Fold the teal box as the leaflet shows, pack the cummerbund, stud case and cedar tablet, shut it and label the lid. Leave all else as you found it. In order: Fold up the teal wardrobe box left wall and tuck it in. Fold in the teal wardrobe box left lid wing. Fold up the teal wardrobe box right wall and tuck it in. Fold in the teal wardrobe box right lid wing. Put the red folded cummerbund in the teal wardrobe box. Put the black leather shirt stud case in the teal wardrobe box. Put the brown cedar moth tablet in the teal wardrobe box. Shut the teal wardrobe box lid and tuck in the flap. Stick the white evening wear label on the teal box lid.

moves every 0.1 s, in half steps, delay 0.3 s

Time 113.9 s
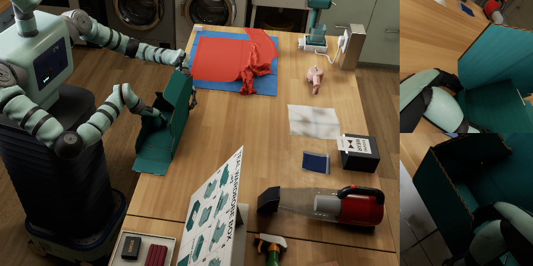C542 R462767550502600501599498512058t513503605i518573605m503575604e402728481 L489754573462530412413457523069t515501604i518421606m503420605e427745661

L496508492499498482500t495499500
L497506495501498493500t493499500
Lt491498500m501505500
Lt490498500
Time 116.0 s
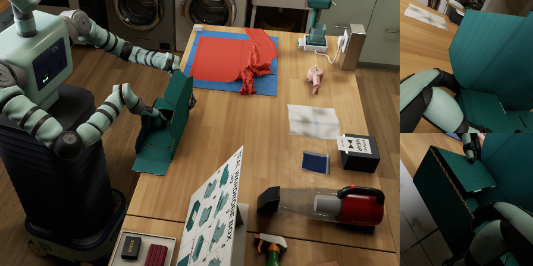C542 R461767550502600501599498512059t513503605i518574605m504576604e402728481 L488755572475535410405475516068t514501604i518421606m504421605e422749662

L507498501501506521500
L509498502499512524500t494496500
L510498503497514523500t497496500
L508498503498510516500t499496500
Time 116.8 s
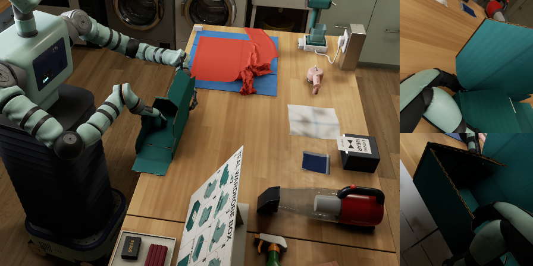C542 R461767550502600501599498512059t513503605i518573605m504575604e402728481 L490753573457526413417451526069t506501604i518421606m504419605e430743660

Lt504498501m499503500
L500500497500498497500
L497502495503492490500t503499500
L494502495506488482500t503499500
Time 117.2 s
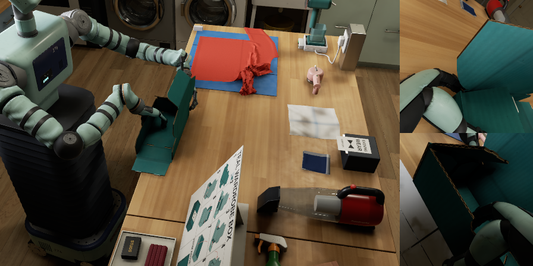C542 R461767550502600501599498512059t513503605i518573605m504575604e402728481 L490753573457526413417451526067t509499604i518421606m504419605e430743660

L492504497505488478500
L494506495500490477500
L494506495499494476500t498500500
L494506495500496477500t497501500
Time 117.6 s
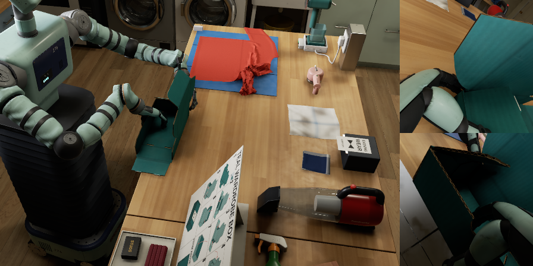C542 R461767550502600501599498512059t513503605i518573605m504575604e402728481 L490754572466532412411459520067t515499605i518421606m503420605e426746661

Lt495501500
L500504497t494502500
Lt493502500
Lt492502499
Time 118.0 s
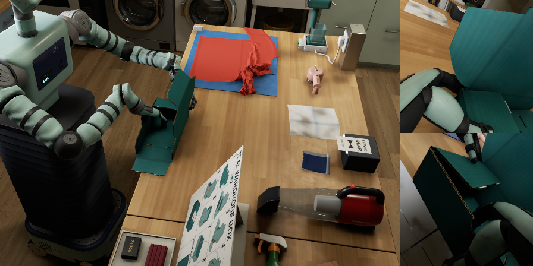C542 R461767550502600501599498512059t513503605i518573605m504575604e402728481 L489755572475536410405474516066t518499605i518421606m503421605e422749662

Lt491502499
Lt490502499m501500500
Lt490502499
L498502499t490503499
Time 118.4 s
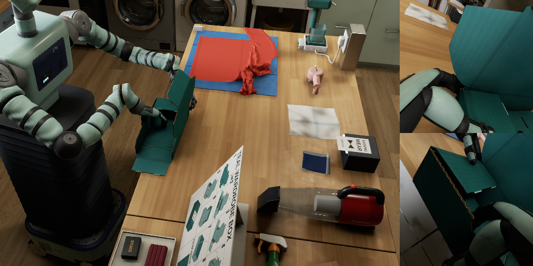C542 R461767550502600501599498512059t513503605i518573605m504575604e402728481 L489755572475536410405475516067t517500605i518421606m503421605e422749661

Lt490503499
hold
Lt491503498
Lt491503498
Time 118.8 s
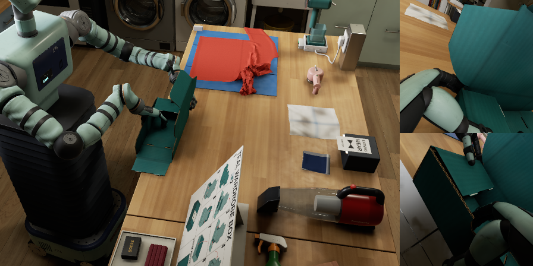C542 R461767550502600501599498512059t513503605i518573605m504575604e402728481 L489755572476536410405474516067t514500605i518421606m504420605e422749661

hold
hold
hold
Lt493503499m499500500
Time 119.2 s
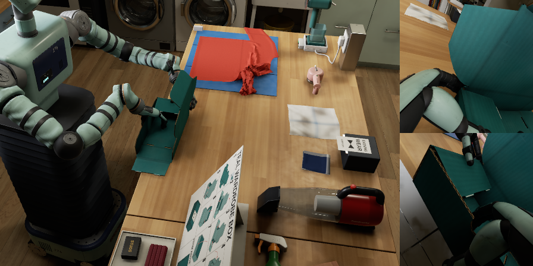C542 R461767550502600501599498512059t513503605i518573605m504575604e402728481 L489755572476536410405474516068t512500604i518421606m504420605e422749661

hold
R498482499t500499500 Lt493503499
R496438502499500504500i499501500m500499501 Lm500501500
R494402518500498497500t500503500i500496500m500498500
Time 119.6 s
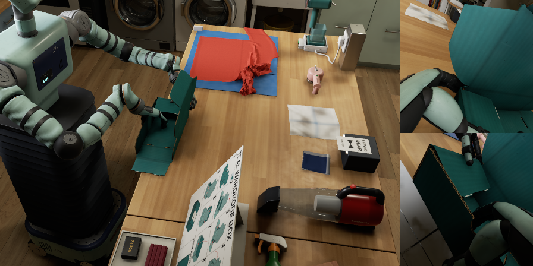C542 R461767550502600501599498512059t513503605i518573605m504575604e402728481 L489755572476536410405474516069t512501604i518421606m503420605e422749662

R490398535500496490500t500508500i500493500m500496500
R494424543501486493500t500501500i500501500m500499500 Lt494499499
R504458544499474502500i500503500m500501500
R510480536497468508500 Lt495499500
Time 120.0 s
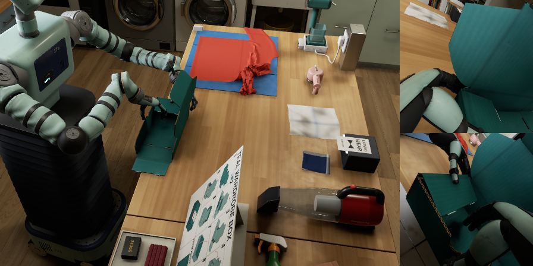C542 R461750554504600501599496514054t513506605i518572605m504574605e407720483 L489756571475536410405474516071t512504604i518421606m503421605e422749662

R510488526495464509500
R508492522497464510500 Lt495499500
R507492521498466509500
R505494519497466508500 Lt495498500
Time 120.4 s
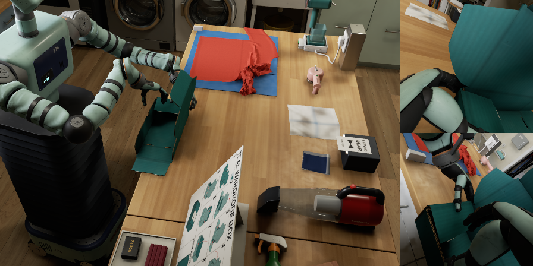C542 R463744563500600499593500536057t513505605i518574605m504575605e410715488 L489756572475536410405474516070t512503604i518421606m503421605e422749662

R505496519497466508500i500498500m500499500 Lt495497500
R505496522495464509500t500501500
R507498523495464509500t500508500i500493500m500497500
R506500525495466506500t500502499i500499500 Lt495497500
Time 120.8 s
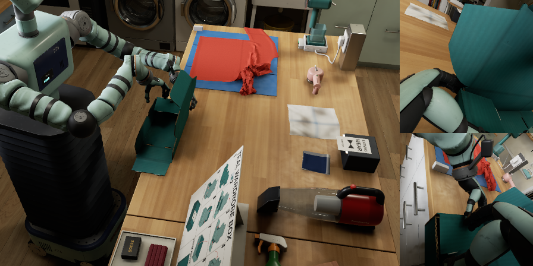C542 R464744567494600495580508560057t513505605i518574605m504575605e413713492 L489756572475536410405474516070t512503604i518421606m503421605e422749662

R506500525493466505500t500505500i500496500m500497500
R504500524493466505500t500498500i500502500m500499500 Lt496497500
R503500522492466504500
R504504518490466503500m500501500 Lt496496500
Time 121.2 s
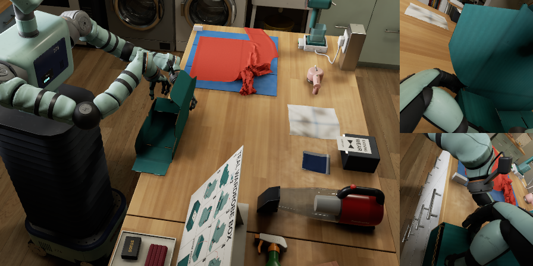C542 R466744573490599488560515578050t513509604i518570605m504572605e415711501 L489756572475536410405474516069t512502604i518421606m503421605e422749662

R504506514489466504500t500501500i500498500m500499500
R505518507486466504500t500503500
R507534501486468504500t500500499i500499500m500499500
R505536491490478503500t500503500i500497500m500499500e499496524
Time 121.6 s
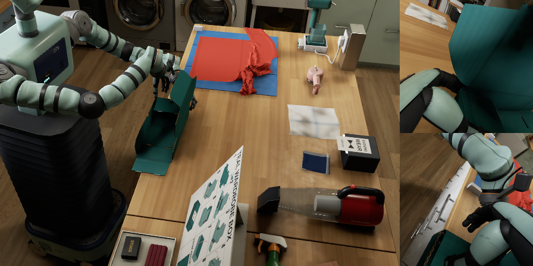C542 R468745577490597479536523590051t513508605i518571605m504571605e417708511 L489756572475536410405474516069t512502604i518421606m503421605e422749662

R498524480498490499500t500510499i500493500m500496500e500502487
R495518481510496497500t500503500i500497500m500497500
R495520491518500496500t500505500i500496500
R497524498519500495500t501511498i500492499m500496499 L500498500499506504500t496496500
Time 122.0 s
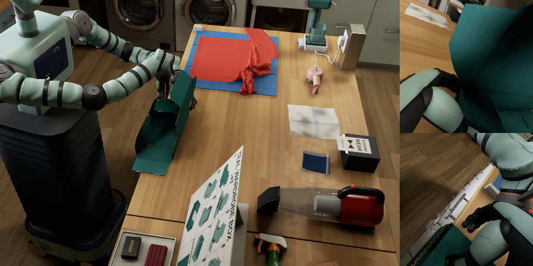C542 R469752575493595471520530593044t513512604i518567605m504569605e417708516 L489756572475536410405474516069t513502604i518421606m503421605e422749662

R500526500519500495500t501520496i500486498m500493499 L503496502499512514500
R499526502518500496500t501520496m500493499 L505494504498514516500
R498526503514500498500t501516497i499489498m500494500 L506494505496516515500
R498524503510502497500t501513496i499488497m500494499 L505494504496516512500t499499500
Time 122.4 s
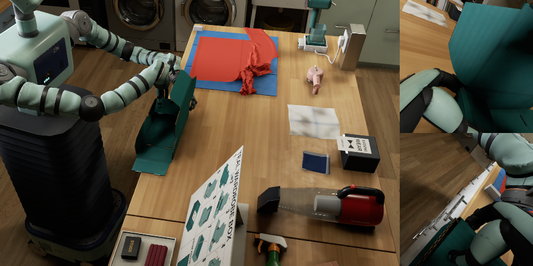C542 R469758575496599484520516597032t513519604i518562605m504564604e415716510 L489755572469534411407469520066t510499604i518421606m503421605e424748662

R498522503507502498500t501511497i500487497m500494499 L502496504496516505500
R498520503500500500500t501512497i500488497m500495499 L499498502497510500500t502502500
R499520504493500502500t502515495m500496499 L500498500500504500500t503503500
R499520507490500503500t502516495
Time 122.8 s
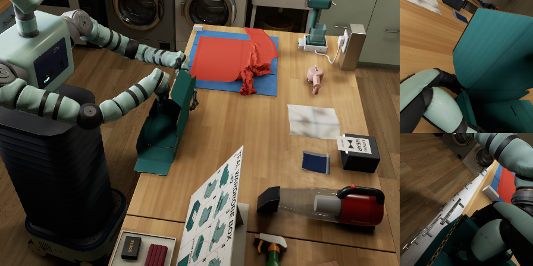C542 R469762576498600493521507597016t513527602i517555604m504557604e413721508 L490755573456529415413463532065t509498604i518421606m503421605e428745660

R499518507488500503500t502518494i499489497m500497499 Lm501500500
R501518508485500503500t503520493
R501516508486500504500t503522492i500489496
R499516507490500503500
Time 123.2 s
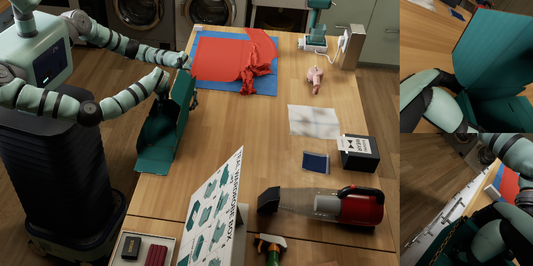C542 R469762577497599487521514597016t512525603i517552603m504554603e414718512 L490755573455529416414463534068t512501604i518421606m503420605e429745659

R499516507493498502500t503525491i500490497m500498500e502492517 Lm499500500
Rt503527490i499490497e501494511
Rt503528489
R499516504500500500500i500490496
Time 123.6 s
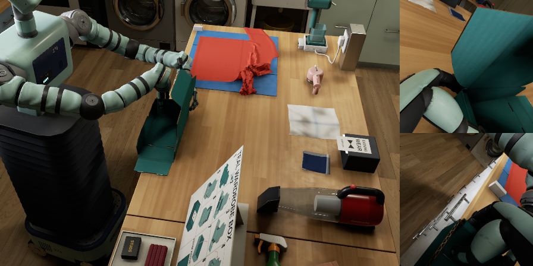C542 R469762578495598479520522595016t513522604i518550603m504552602e415714517 L490755573455529416414463534068t512501604i518421606m504420605e429745659

Rm500499499
hold
hold
R498514503
L503498505
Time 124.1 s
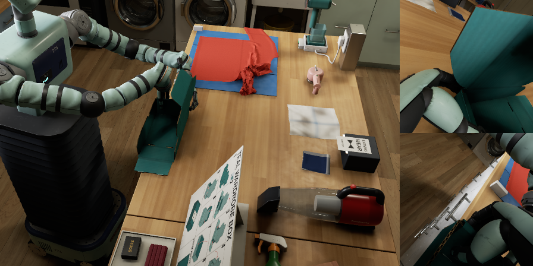C542 R469762578495597478520523595016t513522604i518549602m504551602e416714517 L490755573455529416414463534068t512501604i518421606m503420605e429745659

hold
hold
hold
hold
R497516495508500499500
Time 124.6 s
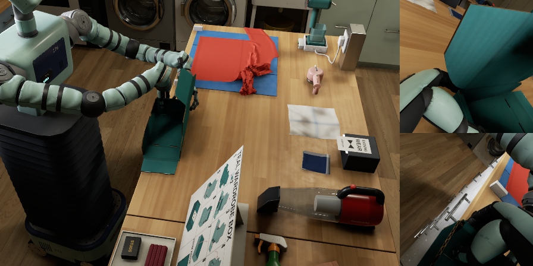C542 R470762578495597478520523595016t511523603i518550603m504552602e416714517 L490755574455529416414463534068t512501604i518421606m503420605e429745659

R496518492518500496500 Lm501501500
R496518489521500496500
R496520489515500497500
R497520498496500502500
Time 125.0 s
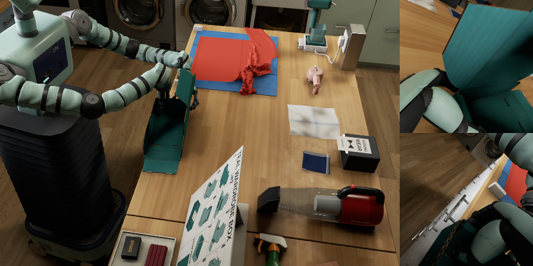C542 R469762578496599485521516597015t511524603i518551603m504553603e415716513 L490755574455528416414463534068t512501604i518421606m503420605e429745659

R499518504477500507500
R499516507474500507500 Lm500501501
R499514507479500504500e506476541
R499514504488500503500
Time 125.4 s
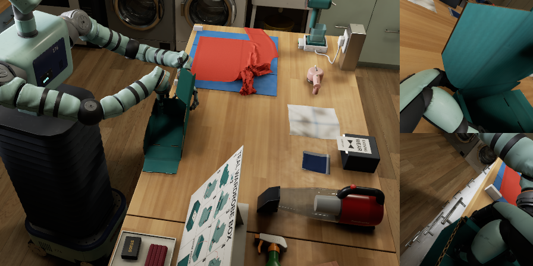C542 R469762578496598483520518596015t511526602i518552603m504555603e415715514 L490755573455529416414463534068t512501604i518421606m504420605e429745659

R497512500 Lm499501500
hold
hold
hold
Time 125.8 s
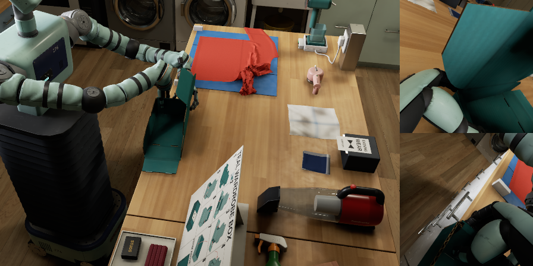C542 R469762578493596473520527594016t511523603i518550603m504553602e416711520 L490755573455529416414463534068t512501604i518421606m504420606e429745659

hold
L497498498
hold
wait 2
R497508500497500500500 L498494499
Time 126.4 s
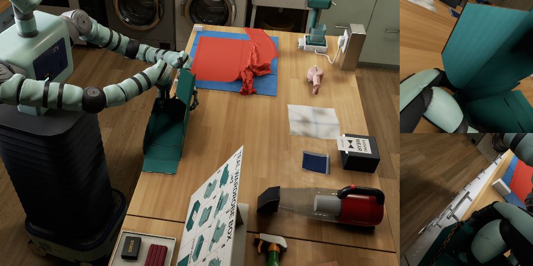C542 R470762578493596473520527594016t511523603i518550602m504553602e416711519 L490755573455529416414463534068t512501604i518421606m503420606e429745659

R497506500494500501500e501492508 L498492499m500502499
R497504500492500501500e503484515
R497502500490500503500 L497496500
R497500500493500502500 Lm501501500
hold
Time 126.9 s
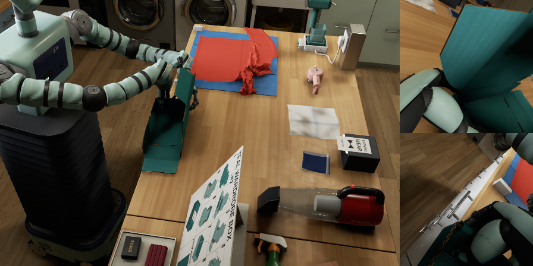C542 R469762578493595470520531593016t511523603i518550603m504553602e417709521 L490754573455529416414463534068t512501604i518421606m503420605e429744660

hold
hold
Lm500502501
L497496498
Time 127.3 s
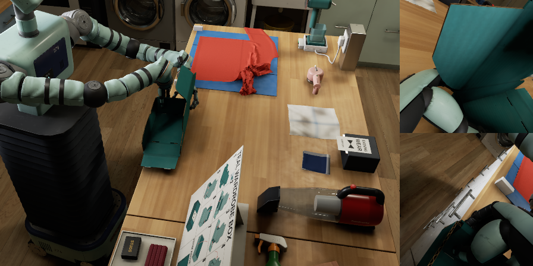C542 R470762579492594467520534592015t512524603i518551603m504554603e417708523 L490754573455528416414463534068t512501604i518421606m504420605e429744660

hold
hold
hold
R497502495507496498500t501513496i499494498m500498500e501500486
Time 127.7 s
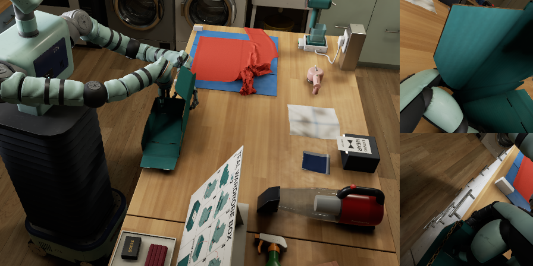C542 R470762579492594467520534592015t512524603i518551603m504554603e417708523 L490754573455528416414463534068t512501604i518421606m504420605e429744660

R496502492518492496500t500499500i500499500m500499500e501502463
R496502489527494495500i500501500m500501500e500516449
R497504485529498495500t500499500i500502500m500502500
R496506482532500495500t500499500i500502500m500503500
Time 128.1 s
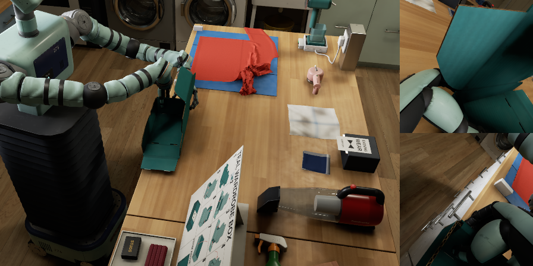C542 R469762578494596474517527595017t512523604i518551603m504553603e417708518 L490754573455528416414463534068t512501604i518421606m504420605e429744660

R495506481535500495500t500498500i500502500m500503500
R494508482535502495500t500493500i500508501m500508501
R494510488532502495500t501493501i500510502m500510502
R496508492527500495500t501494501i499510502m500509502
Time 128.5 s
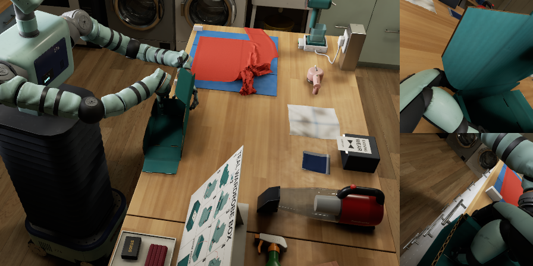C542 R469763576499600498517503599024t512520604i518555604m504557603e414716505 L490754573455528416414463534068t512501604i518421606m504420606e429744660

R497502495522500497500i499504501m500503501
R497500498514500498500t501499500i500499500m500498500 Lm500500499
Rt501502500i500498500m499500500
Rt501509499i500496499m500499500 Lm500499500
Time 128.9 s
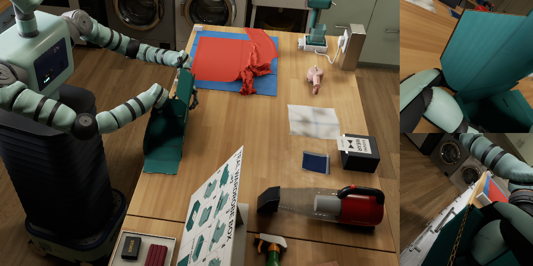C542 R469765575502598518517481597042t512512605i518566606m504567605e410725498 L490754573455528416414463534068t512501604i518421606m504421606e429744660

Rt501514498i500493499m500498500
Rt501516497i500491498m500496499
Rt500510498i500495499m500498499
Rt500504500i500497500m500498500
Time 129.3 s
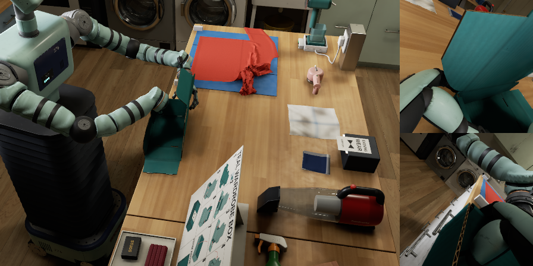C542 R469765575503598520517480596034t513517604i518562605m503565605e409726498 L490754573455528416414463534068t512501604i518421606m504420605e429744660

Rt500510498i499493499m500497500
R497498500498500499500t501521494i499486497m500493499
R498498503494500501500t502526490i499484495m500492498
R497498508489500501500
R498496509483500502500t503524490i500482494m500491498
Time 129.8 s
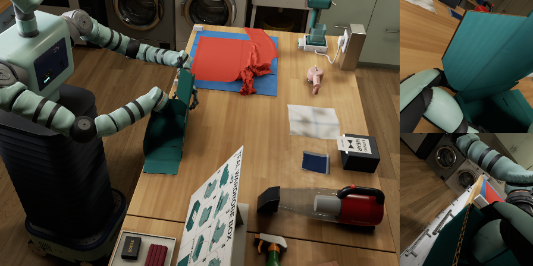C542 R469765575503598520517480596024t513522604i517558604m503561604e409726498 L490754573455528416414463534068t512501604i518421606m504420605e429744660

R499494507479500504500
R498494506479500504500t502518493i500485495m501493498
R498494506478500503500t501518492i499486495m501493498
R499494504478500503500i499485495
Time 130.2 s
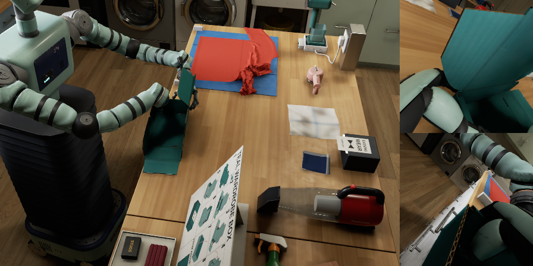C542 R469765576501600509518491598005t513534601i518550603m503553603e412721503 L490754573455528416414463534068t512501604i518421606m504420605e429744660

R498494506478500503500t502521490m500493498
R496496505482500504500t502522490i499485494
Rt502524489
hold
